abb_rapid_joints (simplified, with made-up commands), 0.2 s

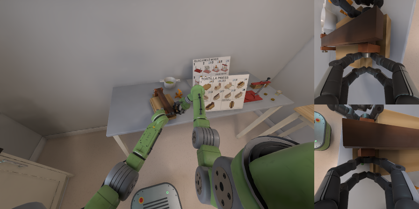R joints 21 8 63 28 62 -114 10, 606 -294 67, 23 35 -91, 95 11 28, 20, tips 18 -18 146, 18 18 145, -18 5 141, -18 -6 141. L joints -41 -3 61 41 1 -68 64, 591 -162 69, 65 -23 -72, -75 -9 -65, 18, tips 18 16 146, 18 -18 147, -18 -6 143, -18 7 143. Torso joints 734. Base. Camera 110 -19 730, 66 -15 -74, -22 -98 0
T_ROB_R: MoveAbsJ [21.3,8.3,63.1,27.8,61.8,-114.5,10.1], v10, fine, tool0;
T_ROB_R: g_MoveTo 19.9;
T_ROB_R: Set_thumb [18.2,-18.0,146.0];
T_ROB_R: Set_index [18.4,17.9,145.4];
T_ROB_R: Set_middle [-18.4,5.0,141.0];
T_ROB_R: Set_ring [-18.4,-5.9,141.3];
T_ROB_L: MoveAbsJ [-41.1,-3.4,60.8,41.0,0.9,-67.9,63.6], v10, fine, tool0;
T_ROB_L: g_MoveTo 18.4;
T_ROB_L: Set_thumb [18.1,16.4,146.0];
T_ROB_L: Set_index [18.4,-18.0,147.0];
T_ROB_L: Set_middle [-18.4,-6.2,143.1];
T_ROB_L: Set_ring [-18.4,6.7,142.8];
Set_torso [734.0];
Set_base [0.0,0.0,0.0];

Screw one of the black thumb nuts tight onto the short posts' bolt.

T_ROB_R: MoveAbsJ [18.5,25.4,54.7,13.5,60.1,-122.9,19.1], v400, fine, tool0;
T_ROB_R: g_MoveTo 4.5;
T_ROB_R: Set_thumb [18.1,12.0,129.0];
T_ROB_R: Set_index [18.4,-21.1,122.4];
T_ROB_R: Set_middle [-18.4,-21.0,124.0];
T_ROB_R: Set_ring [-18.4,19.1,124.3];
T_ROB_L: MoveAbsJ [-44.9,-8.0,56.1,47.2,-18.5,-56.5,69.2], v150, fine, tool0;
T_ROB_L: g_MoveTo 2.3;
T_ROB_L: Set_thumb [18.1,-2.6,138.0];
T_ROB_L: Set_index [18.4,13.0,132.0];
T_ROB_L: Set_middle [-18.4,12.8,133.1];
T_ROB_L: Set_ring [-18.4,-12.3,133.8];
Set_base [0.0,0.1,0.0];
